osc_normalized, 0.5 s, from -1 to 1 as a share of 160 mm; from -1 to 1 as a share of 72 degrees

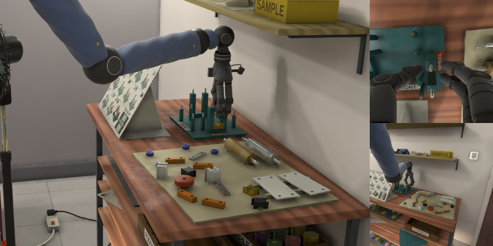R 825 -616 860, 0 0 -100, -80 -60 0, 35, tips 0 -30 177, 15 28 178, -15 28 178. Base. Camera -1152 -1304 1464, 88 37 -30, 39 -92 4

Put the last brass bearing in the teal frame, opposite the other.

[-0.104, -0.071, 0.215, 0.001, -0.003, 0.080, 0.54, 0.000, 0.000, 0.000, 0.000, 0.000, 0.000, 0.000, 0.000, 0.000, 0.000, 0.000, 0.000]
